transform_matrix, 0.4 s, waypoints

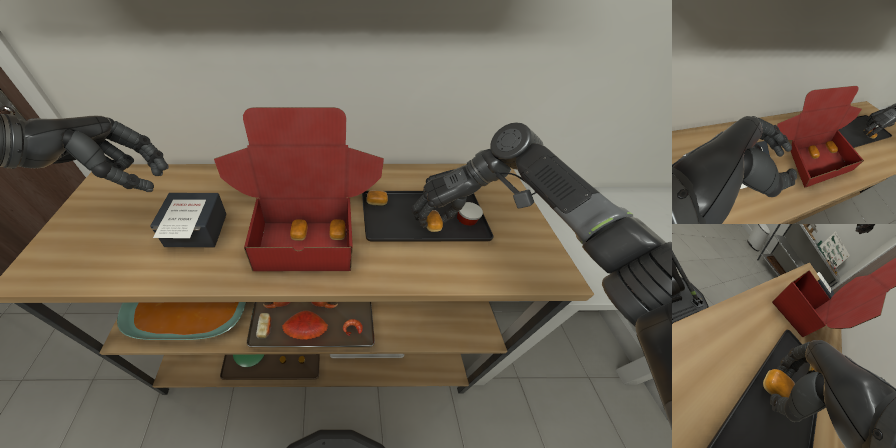R 567 -226 45, 14 1 -99, -10 100 0, 30, tips 15 24 124, 24 69 125, 6 70 125, -9 40 61, -21 40 55. L 443 276 273, 0 -64 -77, -100 0 0, 26, tips 15 -26 124, 23 -67 125, 6 -67 125, -10 -40 66, -21 -39 59. Base. Head 0 46. Camera 85 1 555, 68 0 -74, 0 -100 0
right matrix: -0.985 -0.100 0.143 0.567 -0.099 0.995 0.012 -0.226 -0.143 -0.002 -0.990 0.045; gripper: 0.030; thumb: 0.015 0.024 0.124; index: 0.024 0.069 0.125; middle: 0.006 0.070 0.125; ring: -0.009 0.040 0.061; little: -0.021 0.040 0.055
left matrix: 0.003 -1.000 0.000 0.443 -0.767 -0.003 -0.641 0.276 0.641 0.002 -0.767 0.273; gripper: 0.026; thumb: 0.015 -0.026 0.124; index: 0.023 -0.067 0.125; middle: 0.006 -0.067 0.125; ring: -0.010 -0.040 0.066; little: -0.021 -0.039 0.059
base: 0.000 0.000 0.000
head: 0.000 0.802

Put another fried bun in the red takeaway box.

right matrix: -0.985 -0.100 0.143 0.568 -0.099 0.995 0.012 -0.225 -0.144 -0.002 -0.990 0.098; gripper: 0.014; thumb: 0.016 0.030 0.123; index: 0.024 0.066 0.124; middle: 0.006 0.067 0.124; ring: -0.010 0.041 0.059; little: -0.021 0.040 0.053
left matrix: 0.002 -1.000 0.001 0.443 -0.767 -0.003 -0.642 0.275 0.642 0.000 -0.767 0.273; middle: 0.006 -0.068 0.125
head: -0.003 0.801
